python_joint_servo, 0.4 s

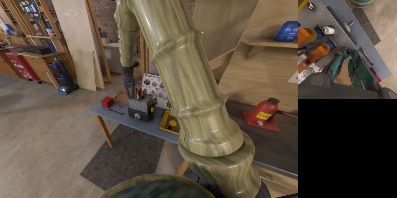R joints 145 -3 -8 103 12 -43 6, 747 -269 218, 1 1 -100, 33 94 1, 17. Torso joints 600. Base. Head -32 38. Camera 124 -47 681, 67 -42 -62, -53 -85 0
arm.servo_j([2.534, -0.058, -0.146, 1.794, 0.204, -0.753, 0.101])
arm.gripper.move(0.017)
torso.move(0.600)
base.move(0.000, 0.000, 0.000)
head.move(-0.560, 0.663)

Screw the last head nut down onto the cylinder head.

arm.servo_j([2.549, 0.081, 0.003, 1.801, -0.099, -0.740, -0.422])
arm.gripper.move(0.027)
head.move(-0.557, 0.662)
